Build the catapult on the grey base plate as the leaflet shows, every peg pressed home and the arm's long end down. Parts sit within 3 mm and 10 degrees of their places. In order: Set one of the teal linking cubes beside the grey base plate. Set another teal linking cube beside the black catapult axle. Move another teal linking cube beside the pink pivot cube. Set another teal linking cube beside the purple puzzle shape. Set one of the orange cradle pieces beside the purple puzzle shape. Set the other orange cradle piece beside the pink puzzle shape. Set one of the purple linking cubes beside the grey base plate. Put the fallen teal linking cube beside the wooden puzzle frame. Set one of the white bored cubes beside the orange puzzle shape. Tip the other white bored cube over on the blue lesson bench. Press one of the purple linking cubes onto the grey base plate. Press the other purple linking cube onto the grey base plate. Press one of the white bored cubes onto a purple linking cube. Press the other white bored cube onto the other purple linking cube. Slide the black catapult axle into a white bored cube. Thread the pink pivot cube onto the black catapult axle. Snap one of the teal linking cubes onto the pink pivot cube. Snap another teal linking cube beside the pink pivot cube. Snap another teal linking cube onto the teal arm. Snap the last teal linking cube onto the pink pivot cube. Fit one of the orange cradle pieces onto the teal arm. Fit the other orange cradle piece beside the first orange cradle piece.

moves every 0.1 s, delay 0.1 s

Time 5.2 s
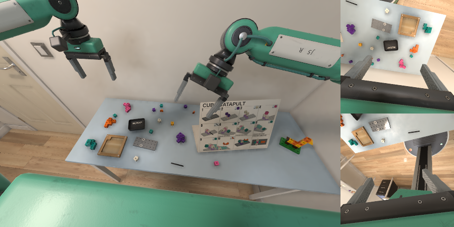C550 R514577317454583470587536466110e626541302 L431570350500600499401500511110e357529294 E506550

R460476476472516522500e502521502
R462470481468517521500e500522503
R465465489465519520500e501522502
R468463498462521519500e502525501
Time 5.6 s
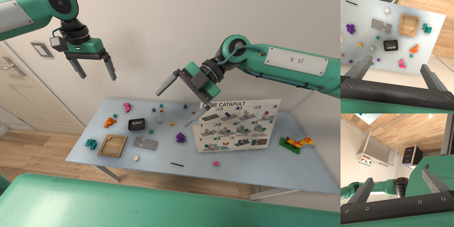C550 R496566309423547456562537431110e626548303 L431570350500600499401500511110e357529294 E506550

R473463508459523517500e501527501
R479468518456523515500e501527500
R484475528453524513500e501527499
R488486536452524510500e498527500
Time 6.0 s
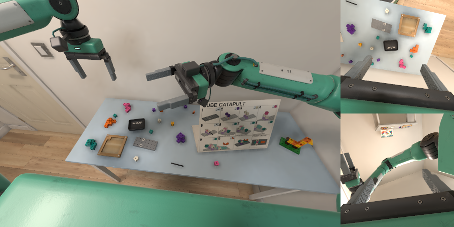C550 R485552314404502472528493404110e626558304 L431570350500600499401500511110e357528294 E506550

R492496542453523507500e498525500
R493506544455523503500e493520503
R492514542458523500500e491514506
R492521538462522498500e487509509
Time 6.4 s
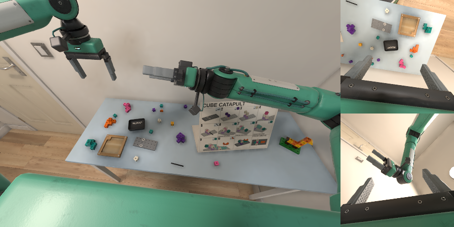C550 R481552333401488512499433426110e625567304 L431570350500600499401500511110e357529294 E506550

R493528533465520494500e484505511
R496534527467519491500e484504511
R498541518467518489500e484504511
R502544509468517487500e483502511
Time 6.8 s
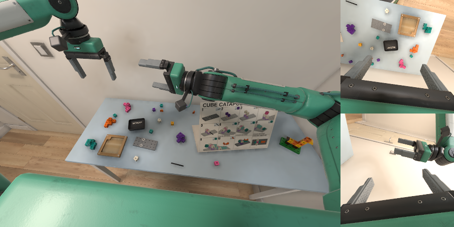C550 R478565346410512542475407474110e619570308 L431570350500600499401500511110e357529294 E506550

R505547500470516485500e485503510
R509547491472514484500e484503509
R512545484473512482500e485501509
R515542479475511481500e485500509
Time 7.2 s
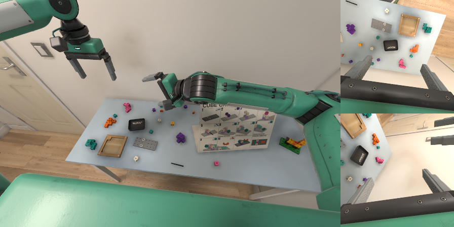C550 R481586345427551546454414524110e613572312 L431571350500600499401500511110e357529294 E506550

R518537475477509481500e484499508
R520533471479507480500e488502507
R521527469482506481500e485501507
R522521470484505481500e488502506
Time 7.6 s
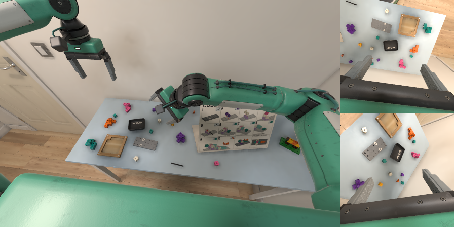C550 R488602334452582531439444555110e607573316 L431571350500600499401500511110e357529294 E506550

R523516471485503482500e488502505
R522512472487502483500e489500505
R521509475489501484500e490500505
R520505478491500486500e491502503
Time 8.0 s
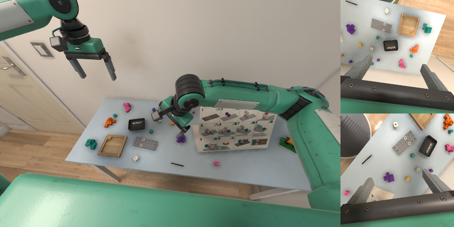C550 R498609322477596514431474567110e602573318 L431570350500600499401500511110e357529294 E506550

R517502481492500488500e493501503
R515501484494500490500e493501502
R513500488495500491500e494501502
R509499491497500493500e496501502
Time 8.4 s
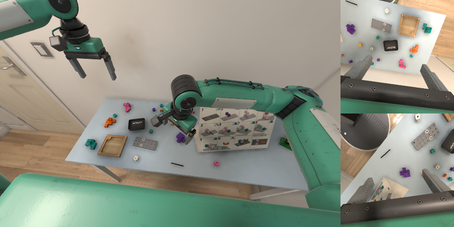C550 R505610315495600503428494569110e599573319 L432570350500600499401500511110e357529294 E506550

R506500494498500496500
R503499496
R502499498
hold
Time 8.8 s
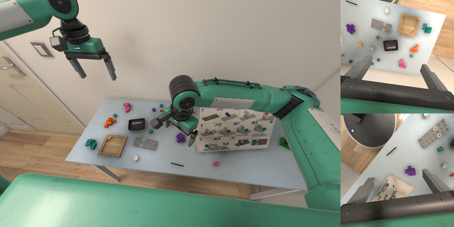C550 R507610313500600500428500569110e597573320 L432570350500600499401500511110e357529294 E506550

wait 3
R501499498
hold
R501499498
hold
hold
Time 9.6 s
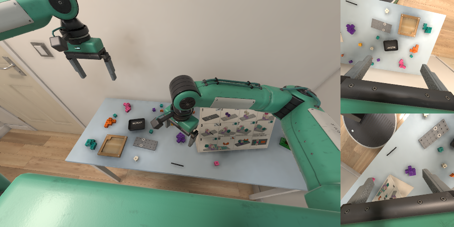C550 R507610313500600500428500569110e597573320 L432570350500600499401500511110e357529294 E506550

L504501499502508499460
L507504499504517499460
L509510498506525499460
L511516498507532499460
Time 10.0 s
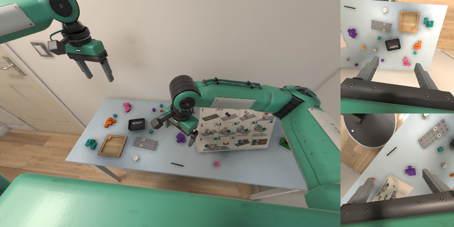C550 R507610312500600500428500569110e597573320 L433572350502600503404501528070e357530294 E506550

L513521499508535499468e497510500
L513524499509535500500e496510499
L513526499510535501500e496511499
L513528499510535502500
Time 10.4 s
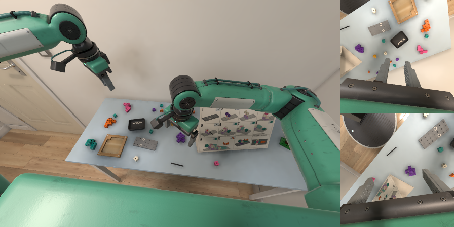C550 R507610312500600500428500569110e597573320 L438581350506599512426496568032e355534294 E506550

L513529499511534504500
L512530499511534505500
L512531499511534505500
L513532499512534506500e498512502
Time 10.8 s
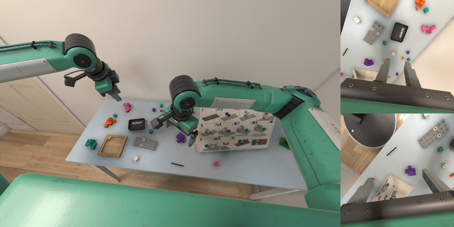C550 R507610313500600500428500569110e597573320 L443596350512596524477479595032e354540294 E506550

L513533498512533507500e502510505
L513533499512533508500e502511506
L512534499513532509500e502511506
L512534499514532510500
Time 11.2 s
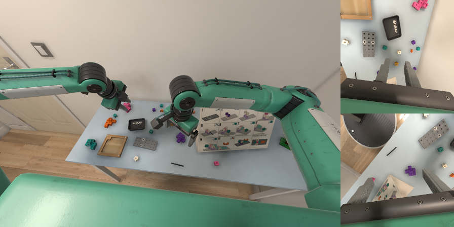C550 R507610313500600500428500569110e597573320 L449611350517592535528462588032e354545296 E506550

L513535499514532511500
L513536499514531511500
L512537499515530512500
L512537499515530513500
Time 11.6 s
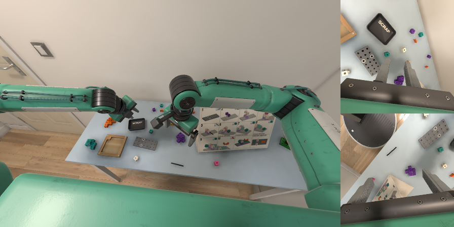C550 R507610313500600500428500569110e597573320 L454627350522587545570454554032e356551299 E506550

L512538499515529514500e514513518
L512539499516529515500
L513540499517528516500
L512541499517527516500e517529516
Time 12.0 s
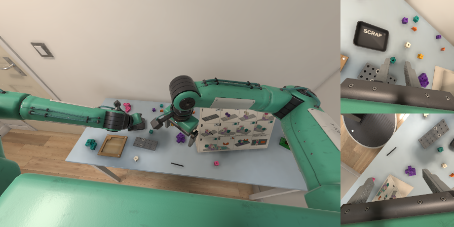C550 R507610313500600500428500569110e597574320 L459645349526580554594465506032e361558306 E506550

L511541499516526517500e514533512
L510539499516524516500e513535508
L509533499513518513500e511533504
L506525499509513509500
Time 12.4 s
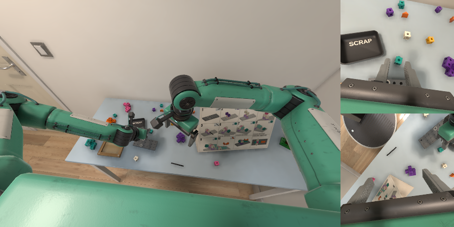C550 R507610312500600500428500569110e597573320 L464663349530573562593492465032e367571312 E506550

L503513499505507505500
hold
hold
hold
hold
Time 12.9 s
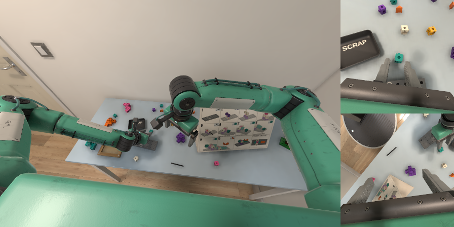C550 R507610312500600500428500569110e597574320 L465668349531571564590500457032e370578313 E506550

hold
L501498499
hold
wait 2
L505507504500500499500
